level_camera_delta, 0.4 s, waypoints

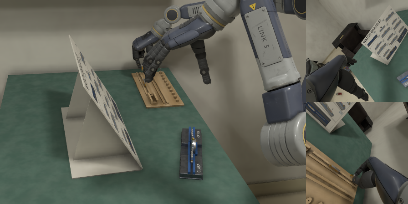R -25 602 1573, -4 98 17, -98 0 -21, 0, tips 15 39 125, 16 55 126, 6 44 67, -10 41 59, -22 40 53. L 65 334 812, 0 100 0, 99 0 -16, 96, tips 15 12 123, 21 -106 124, 4 -106 125, -13 -107 122, -28 -104 102. Base. Camera 676, 1 44 90, 100 -3 0

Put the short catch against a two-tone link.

R533481415500499500500t501507498i501494498m500500500r500500500l500499500 L500500499500500500500 B500500500
